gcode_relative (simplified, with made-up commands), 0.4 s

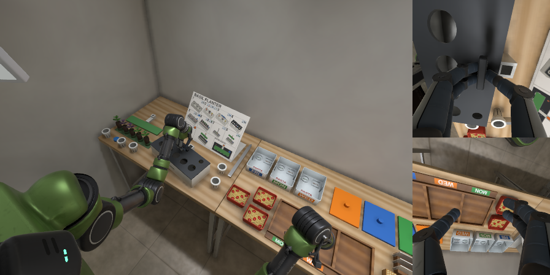R 620 -172 206, 10 16 -98, -63 77 7, 73, tips 0 -46 146, 12 45 147, -12 44 147. L 600 544 108, -9 0 -100, 99 13 -9, 8, tips 0 13 144, 12 -11 146, -12 -11 146. Base. Camera 185 -135 976, 46 54 -71, 78 -63 2

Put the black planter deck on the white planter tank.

T1 G91 G1 X0.0 Y0.0 Z0.0 A0.0 B0.0 C0.0 S73.6
T2 G91 G1 X0.1 Y0.2 Z1.2 A0.0 B-0.2 C0.0 S12.3
T2 M100 (thumb) 0.0 21.5 8.0
T2 M100 (index) 0.0 -25.1 11.7
T2 M100 (middle) 0.0 -24.7 12.2
